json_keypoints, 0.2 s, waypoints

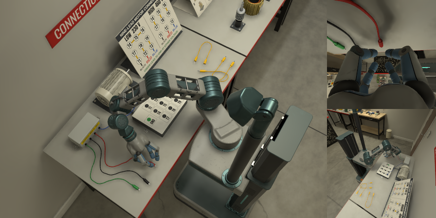R 298 276 62, -67 7 -74, -60 -64 48, 36, tips 0 -28 157, 27 0 158, 0 28 158, -28 0 157. Base. Camera -76 613 1539, 29 -36 -89, -83 -55 -5
{"arm": {"points": [378.2, 267.3, 151.0, 315.2, 294.2, 48.6, 281.4, 258.3, 75.2], "thumb": [0.0, -27.6, 157.3], "index": [27.2, 0.0, 157.6], "middle": [0.0, 27.5, 157.6], "ring": [-27.6, 0.0, 157.4]}, "base": [0.0, 0.0, 0.000]}

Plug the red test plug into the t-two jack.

{"arm": {"points": [376.9, 271.8, 125.3, 313.8, 297.6, 22.6, 280.4, 260.6, 49.4], "thumb": [0.0, -28.3, 157.8], "index": [26.9, 0.0, 158.1], "middle": [0.0, 27.1, 157.2], "ring": [-28.5, 0.0, 158.0]}}
